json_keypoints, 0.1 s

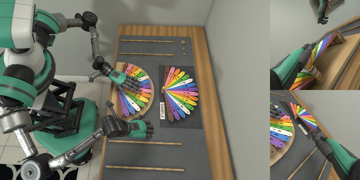R 584 -275 926, -1 0 -100, 94 35 -1, 0, tips 65 96 80, 23 80 105, 4 84 111, -14 79 106, -32 69 91. L 516 -7 833, 43 -25 -87, -75 43 -50, 29, tips 56 -104 74, 27 -143 97, 4 -153 102, -17 -145 97, -40 -122 85. Base. Camera 595 -570 1768, -3 52 -85, 100 4 -1
{"right": {"points": [585.5, -275.0, 1046.4, 575.1, -278.6, 926.5, 593.9, -271.6, 926.4], "thumb": [64.6, 95.6, 79.7], "index": [23.1, 80.3, 104.8], "middle": [4.3, 83.9, 111.5], "ring": [-13.6, 78.8, 106.2], "little": [-31.5, 68.8, 91.2]}, "left": {"points": [464.0, 22.2, 936.7, 497.4, 3.1, 820.5, 534.4, -18.0, 845.0], "thumb": [55.5, -104.0, 74.3], "index": [27.0, -143.0, 96.7], "middle": [4.3, -153.4, 102.2], "ring": [-17.4, -145.0, 97.4], "little": [-39.9, -122.5, 85.0]}, "base": [0.0, 0.0, 0.000]}

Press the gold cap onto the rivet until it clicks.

{"right": {"points": [586.1, -275.0, 1046.1, 575.7, -278.5, 926.2, 594.4, -271.5, 926.0], "thumb": [64.7, 95.6, 79.9], "index": [23.1, 80.2, 104.7], "middle": [4.3, 83.8, 111.4], "ring": [-13.4, 79.1, 106.2], "little": [-31.8, 68.9, 91.3]}, "left": {"points": [464.6, 23.3, 929.3, 498.6, 4.3, 813.1, 535.9, -17.0, 838.1], "thumb": [55.8, -104.0, 74.3], "index": [27.1, -143.0, 96.7], "middle": [4.2, -153.4, 102.3], "ring": [-17.3, -145.0, 97.4], "little": [-39.9, -122.6, 85.4]}}
